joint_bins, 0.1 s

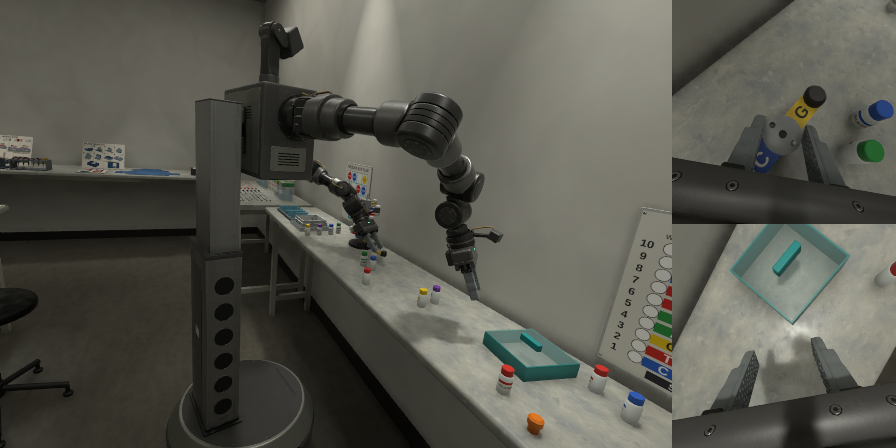R joints 89 89 -119 107 -55 -32 -16, 355 -655 132, 21 -35 -91, -87 -50 0, 58. L joints 60 10 -95 81 -29 -18 -113, 517 -102 57, 21 -64 -74, -95 -31 -1, 41. Torso joints 842. Base. Camera -413 -1086 467, 57 79 -24, 82 -56 9

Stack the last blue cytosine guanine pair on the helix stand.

128 128 128 128 128 128 128 134 136 131 132 138 118 127 137 82 128 128 128 128
